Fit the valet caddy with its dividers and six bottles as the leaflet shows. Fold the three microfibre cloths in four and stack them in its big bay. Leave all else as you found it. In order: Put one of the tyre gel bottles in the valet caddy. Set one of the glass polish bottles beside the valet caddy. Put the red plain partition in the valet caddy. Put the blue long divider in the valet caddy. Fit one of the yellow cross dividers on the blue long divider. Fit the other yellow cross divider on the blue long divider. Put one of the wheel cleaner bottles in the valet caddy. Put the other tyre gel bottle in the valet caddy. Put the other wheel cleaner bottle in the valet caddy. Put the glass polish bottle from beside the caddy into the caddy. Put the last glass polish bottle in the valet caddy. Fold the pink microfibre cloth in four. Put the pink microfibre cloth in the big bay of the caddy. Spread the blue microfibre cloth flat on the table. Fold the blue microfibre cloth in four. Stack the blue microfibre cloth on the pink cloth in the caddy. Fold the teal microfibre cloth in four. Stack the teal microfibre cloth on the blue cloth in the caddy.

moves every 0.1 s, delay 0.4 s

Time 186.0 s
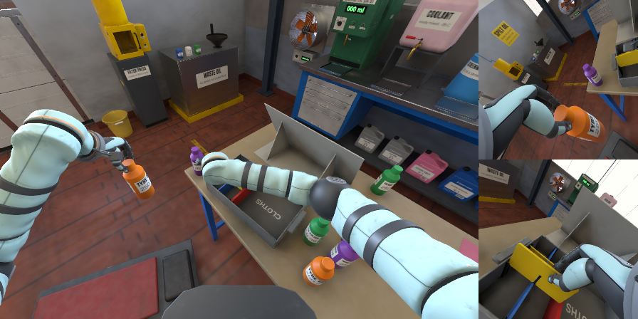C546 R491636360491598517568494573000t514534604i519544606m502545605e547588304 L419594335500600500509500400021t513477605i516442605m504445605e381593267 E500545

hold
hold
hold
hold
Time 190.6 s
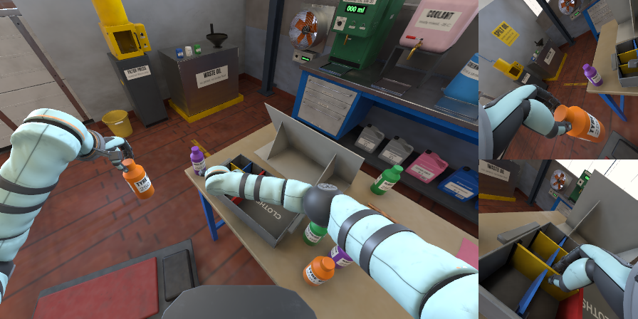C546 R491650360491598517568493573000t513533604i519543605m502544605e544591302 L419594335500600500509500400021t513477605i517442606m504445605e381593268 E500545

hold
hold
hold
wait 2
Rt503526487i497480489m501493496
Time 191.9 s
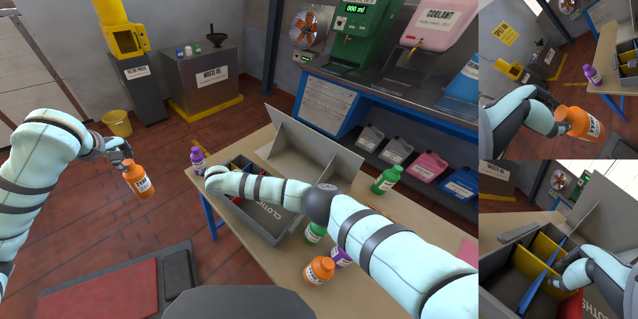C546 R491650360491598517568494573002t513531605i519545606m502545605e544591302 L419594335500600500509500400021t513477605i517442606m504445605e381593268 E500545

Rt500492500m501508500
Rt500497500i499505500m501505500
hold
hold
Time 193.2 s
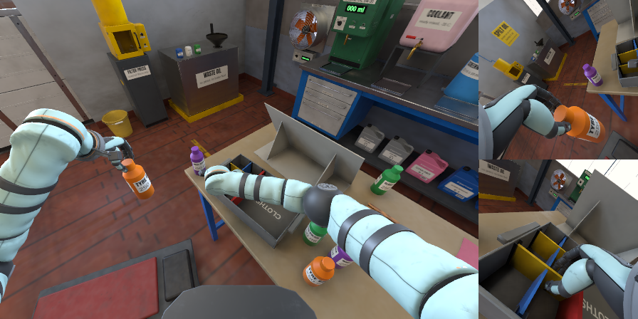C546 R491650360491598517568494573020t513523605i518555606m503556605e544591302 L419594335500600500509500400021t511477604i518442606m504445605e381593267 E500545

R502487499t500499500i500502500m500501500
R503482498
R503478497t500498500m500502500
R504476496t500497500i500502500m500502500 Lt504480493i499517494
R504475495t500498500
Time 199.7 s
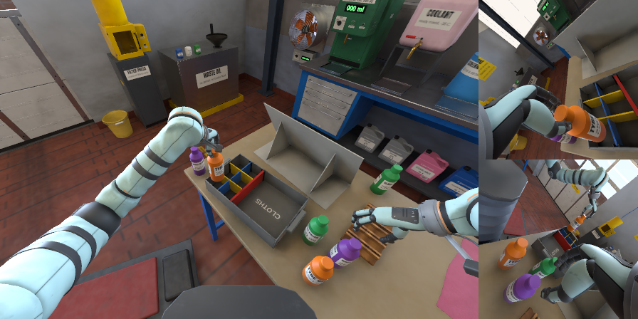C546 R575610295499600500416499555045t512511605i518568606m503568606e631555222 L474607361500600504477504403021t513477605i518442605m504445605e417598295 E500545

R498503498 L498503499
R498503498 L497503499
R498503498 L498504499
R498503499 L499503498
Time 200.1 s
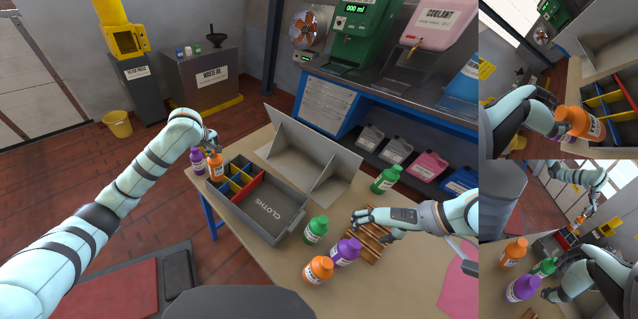C546 R575611295499600500416499555045t512511605i518568606m503568606e631555222 L474607361501600504477504403021t513477605i518442605m504445605e416598295 E500545

R498503499 L499503498
R498503498 L499503499
R498503498 L499503499
R498504498 L499504499
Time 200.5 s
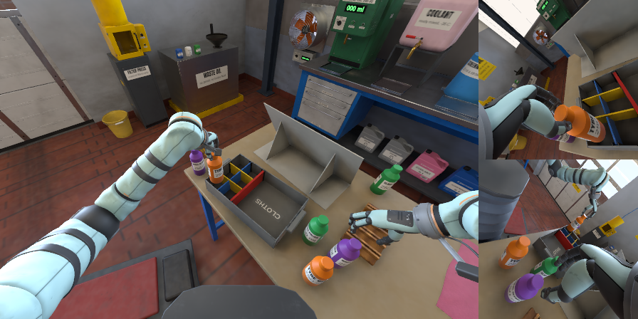C546 R574613295500600500416500555045t512511605i518568606m503568606e631555222 L473610361500600504477504403021t513477605i518442605m504445605e416599294 E500545

R499503499 L499504499
R498503499501500499500 L499503499
R498503498 L499503499
R499503498 L499503498
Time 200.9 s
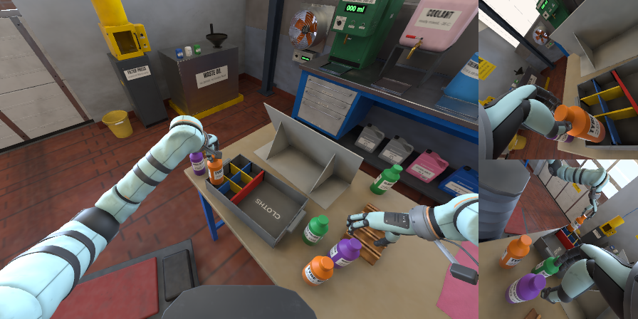C546 R574616295500600500416500555045t512511605i518568606m503568606e631556223 L473612361500600504477504403021t514477605i518442605m504445605e416600293 E500545

R499503498 L499503498
R499503499 L499503499
R499503499 L499503499
R499503499 L499503499
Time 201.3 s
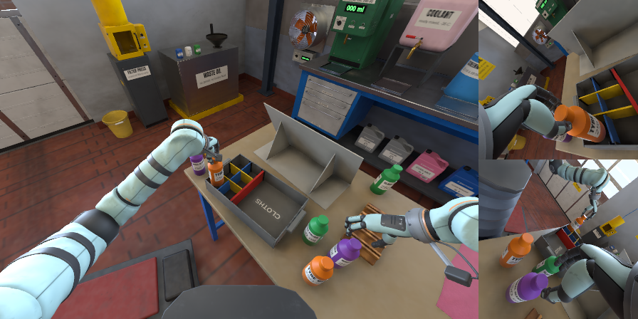C546 R574618295501600501416500555045t512511605i518568606m503568606e631557223 L473615362500600504477504403021t514477605i518442605m504445605e416601292 E500545

R499503499 L499504499
R499504499 L499504499
R499503499 L499503499
R498503498 L499503499
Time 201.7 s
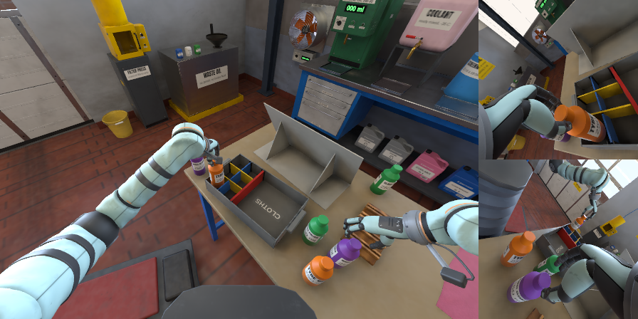C546 R574620295501600501416500555045t512511605i518568606m503568606e631558224 L473618361501600504477504403021t514477605i518442605m504445605e416602291 E500545

R499503498 L499503498
R499503499 L499503498
R499503499 L499503499
R499503499 L499503499
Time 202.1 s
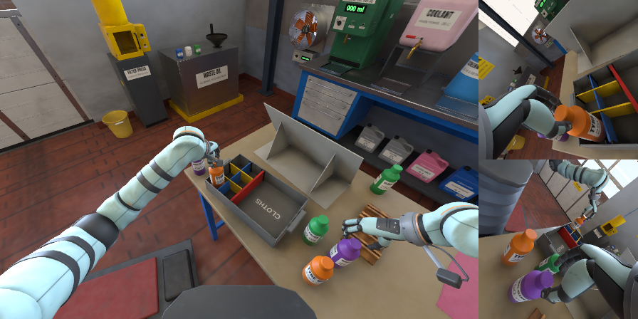C546 R574622295501600501416500555045t512511605i518568606m503568606e631559224 L473620362500600504477504403021t514477605i518442605m504445605e415602290 E500545

R499504499 L499503499
R499503499 L499504499
R499503499 L499504499
R499503498 L498503499
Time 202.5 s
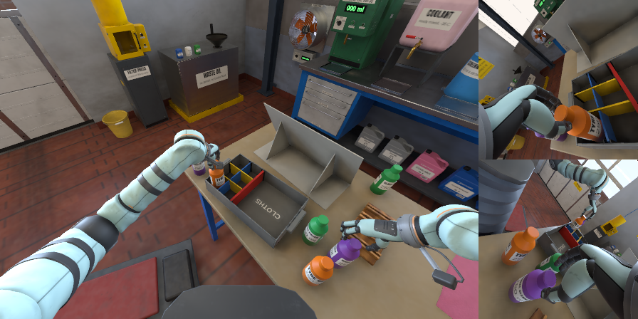C546 R574625295501600501416500555045t512511605i518568606m503568606e631561224 L473623361500600504477504403021t514477605i518442605m504445605e415603289 E500545

R499503498 L499503499
R499503499 L499503499
R500503499 L499503499
R500503499 L499502499
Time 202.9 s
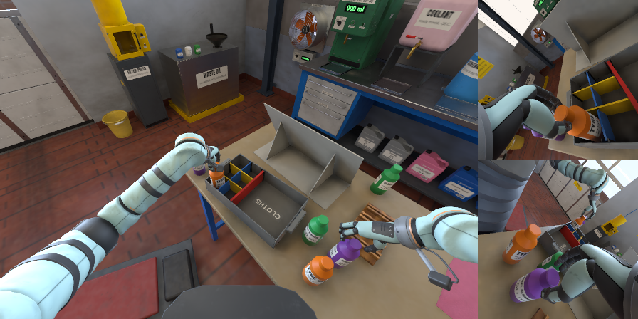C546 R573627295501600501416500555045t512511605i518568606m503568606e631562224 L473625362500600504477504403021t514477605i518442605m504445605e415604289 E500545

R499502499 L499502498
R499498499 L499498499i498519493
hold
Lt502478492
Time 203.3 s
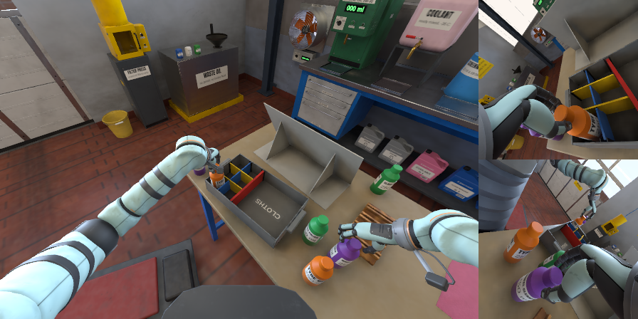C546 R574629295501600501416500555045t512511605i518568606m503568606e631564224 L473627362500600504477504403021t514477605i518442605m504445605e415605288 E500545

hold
hold
hold
R499499499t501502500i500499500m500498500 Lt502480494i500517495
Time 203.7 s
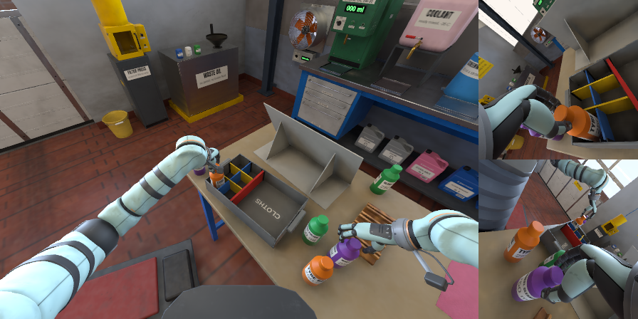C546 R574629295501600501416500555045t512511605i518568606m503568606e630564224 L473627362500600504477504403021t514477605i517442605m504445605e415605288 E500545

R499500499t501507500i500493500m500493500 L499499499t501491498i500508498m500501500
Rt500512500i500488500m500488500 Lt500501500i500499500m500499500
Rt500505499i500497499m500498499
Rt501517496i500489497m501494498 Lt500502500i499499500m500498500
Rt500499500i500496500m500496500 Lt500502500i499499500m500497500
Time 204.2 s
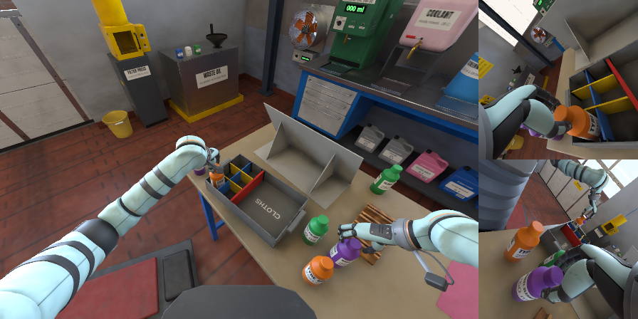C546 R574629295501600501416500555044t512511605i518568606m503568606e630565224 L473627362500600504477504403021t514477605i517441605m504445605e415605288 E500545

Rt501512497i499489498m500494499 Lt500504500i500497500m500496500
Rt503524491i499481494m500492497 Lt500510500i500490500m500490500
Rt504536483i499476490m501490495 Lt499510500i501488499m500490500
Rt504534485 Li501490499
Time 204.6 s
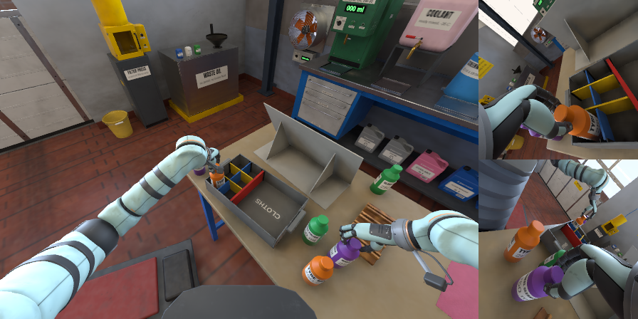C546 R574629295501600501416500555027t513521604i518559605m503560605e630565224 L473627362501600504477504403025t514479605i517439605m503444605e415605288 E500545

Rt505534485i499476490m500490497 Li501498500
Rt505531487i498477491m500490497 Li501504500
Rt505526490i495482494m500491498
Rt506520493i491489496m500493498
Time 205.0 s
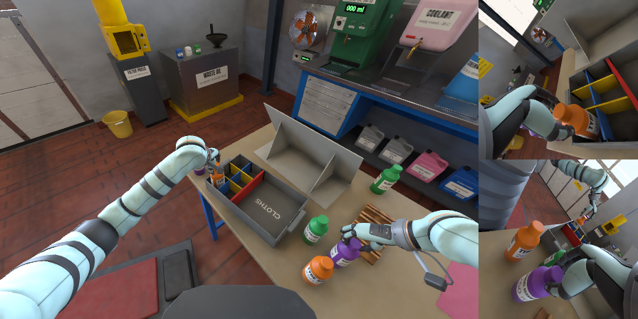C546 R574629295501600501416500555022t512522604i518557605m503555604e630565224 L473627362501600504477504403041t513487605i517430605m503435605e415605288 E500545

Rt507515496i493492497m501495498
Rt506510498i496493498m501497499
Rm501496499
Rt503518494i498487496m501494498
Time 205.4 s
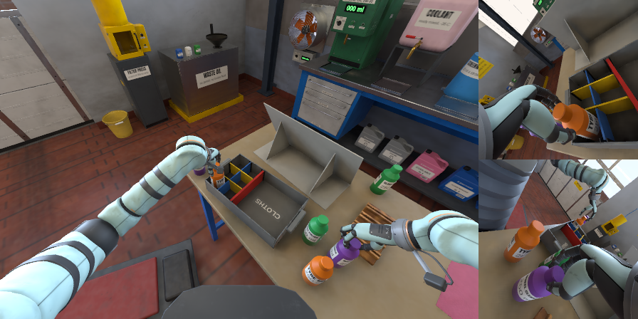C546 R574629295501600501416500555020t510523604i523554605m503557605e630565224 L473627362501600504477504403046t513490605i518431605m503432605e415605288 E500545

Rt503526490i498483494m501492497
Rt502528489i498481493m501491497
Rt503531487i498478492m501490496
Rt503531486i499478491
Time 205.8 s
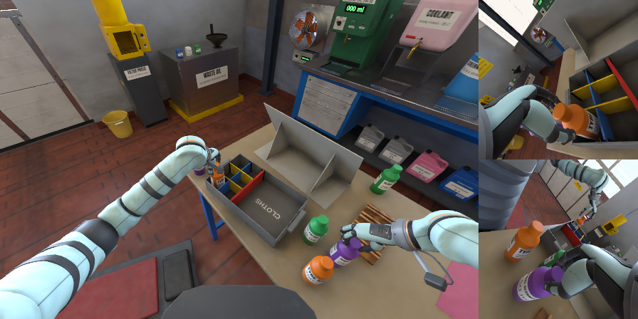C546 R574629295501600501416500555023t514521604i519556605m503556605e630565224 L473627362501600504477504403046t513490605i518431605m503432605e415605288 E500545

Rt502530487i499479492
Rt502528488i499480492m501491496
Rt501526490i498481493m501491497
Rt501525491i499482494m501492497 L499497499
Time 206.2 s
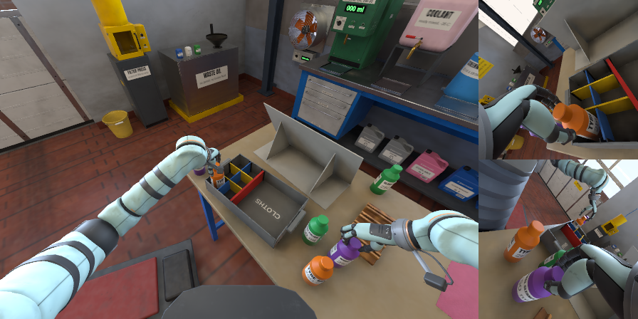C546 R574629295501600501416500555021t515522604i518556605m503556605e630565224 L473627362501600504477504403046t513490605i518431605m503432605e415605288 E500545

R499496499t501524491i498483494 L499491499
R499493499t501523492 L499484499
R498490499t501522492i498484494m501493497 L499476498
R498488499i498485495 L500472497500501500500
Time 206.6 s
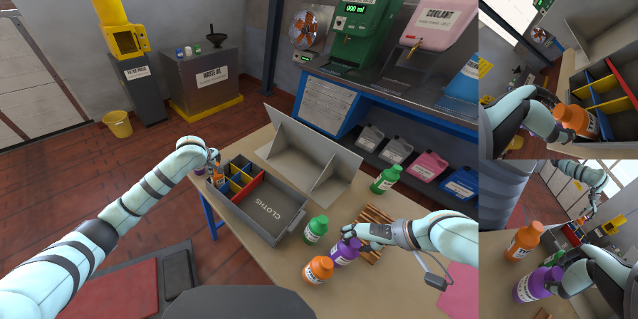C546 R574629295501600501416500555021t514522604i519556605m503556605e630565224 L473627362500600504477504403046t513490605i518431605m503432605e415605288 E500545

R499486498t501521493 L505473491500504500500
R499485498t502522492i498484494m501492497 L510476485500507500500
R499486499t502524491i499483494 L515484480499511500500
R499487500 L518491477499513500500
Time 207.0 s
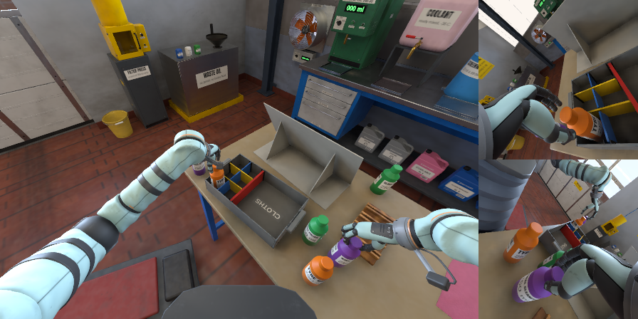C546 R574627295501600501416500555022t514522604i519556605m503556605e631562224 L473620361501600504477504403046t513490605i518431605m503432605e416602291 E500545

R500487500m501491497 L519494476499513500500
R500486500 L519495475499513501500
R501486500 L519495475499514501500
R502487501500501500500 L519494475499514500500
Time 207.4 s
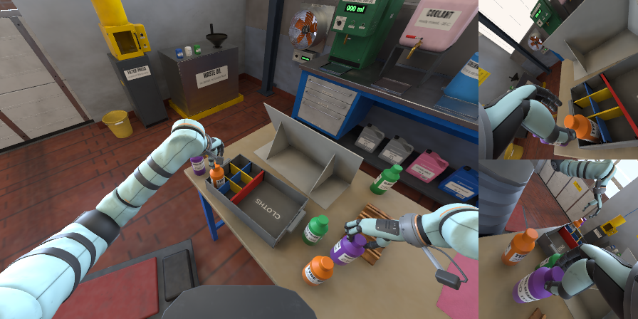C546 R574621295501600501416500555022t514522604i518556605m503556605e631558224 L479611355501600504464504407046t513490605i518431605m503432605e416601292 E500545

R503488502 L519495475499513500500
R504489502500501500500 L519495475499513500500
R505489503500501500500 L519495475499513500500
R505489504500501500500 L519495475499513500500
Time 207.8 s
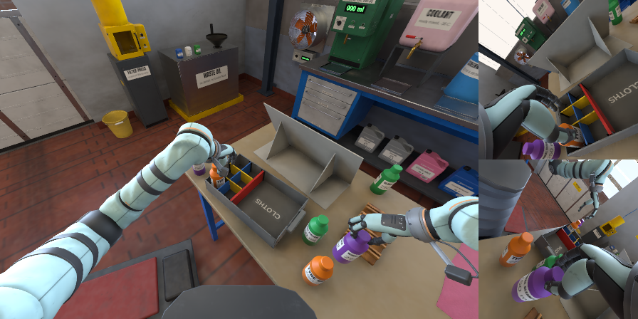C546 R574617295501600501416500555022t514522604i518556605m503556605e631555224 L487610345500600503448503414046t513490605i518431605m503432605e418601292 E500545

R506490504500502500500t501523492m501492497 L519495475499514500500
R507491504 L519495476499514500500
R507492504500502500500 L520496476499513500500
R506492504 L521497475499513500500
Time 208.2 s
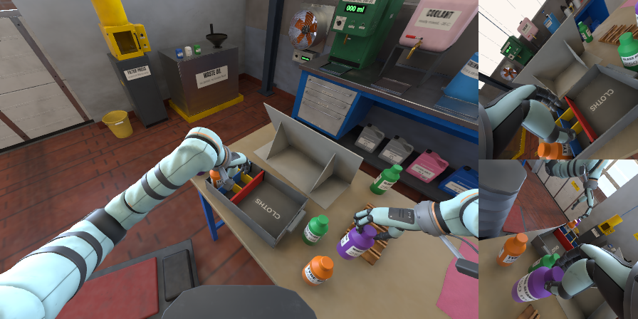C546 R576613297500600500417500556022t514522604i518556605m503556605e631554223 L496608335500600502432501427046t513490605i518431605m503432605e420601293 E500545

R506491504500502500500 L521497476499514500500e516502501
R507491504 L521498477500514499500
R507492505501502499500 L522500478500514499500
R506492505 L522500478500514500500e514495506
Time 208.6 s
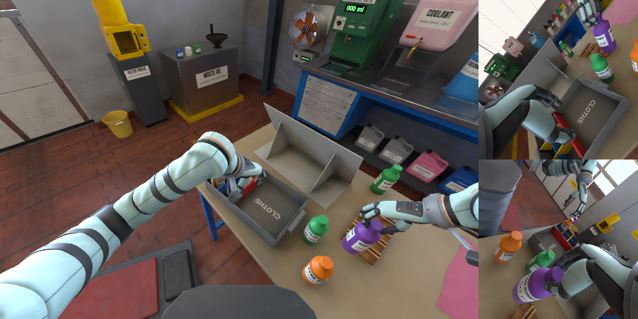C546 R580610299500600500419500558022t513522604i518556605m503556605e631554223 L505607324500600501418500443046t513490605i518431605m503432605e425600295 E500545

R506491504500502500500 L522500478500514500500e512489510
R507491505 L523500479499513499500e511487511
R507492505500502500500 L523500478499513499500e511483512
R507492504 L522501478500514500500e511479514
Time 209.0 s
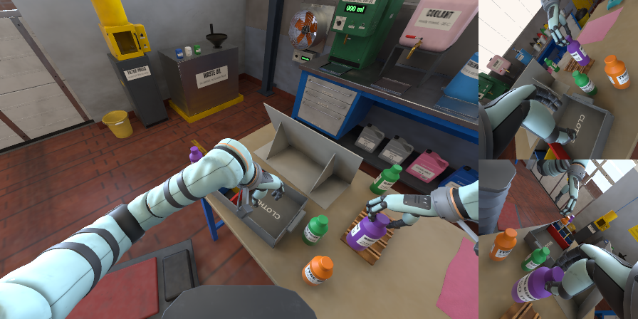C546 R583607302500600500420500561022t513522604i518556605m503556605e631553223 L516607314500600501408500461046t513490605i518431605m503432605e432601296 E500545

R507491504500501500500 L522500478500514500500e513477514
R506491504500502500500 L522500478500514499500e518484508
R506492504 L522500478500514499500
R507492504500502499500 L522501478500513499500
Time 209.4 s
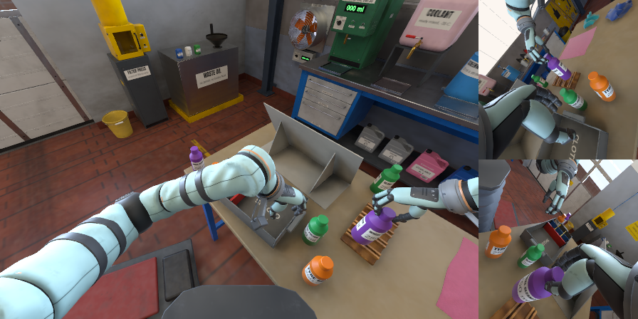C546 R587604304500600500422500563022t513522604i518556605m503556605e631552224 L526607305500600500402500482046t513490605i518431605m503432605e437595301 E500545

R507491504 L523501478500513500500
R506491504500502500500 L522501479500514500500
R507491505 L521504479500513499500
R506492504501501500500 L519508481500512499500e520493498
